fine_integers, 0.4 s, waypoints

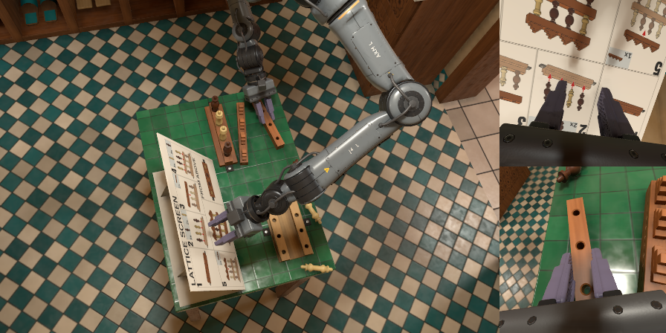R 84 237 828, 29 68 -67, 92 -39 0, 25. L 511 408 988, 63 -34 -70, 47 88 1, 43. Base. Camera 741 594 2156, -34 -20 -92, -66 75 8
8380,23678,82837,-21026,-13872,-9390,2525,51062,40834,98771,5781,22822,-2373,4303,0,0,0

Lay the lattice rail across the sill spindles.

9513,23143,86871,-21188,-13724,-9436,0,51059,40833,98773,5781,22822,-2372,4303,-3,-5,3
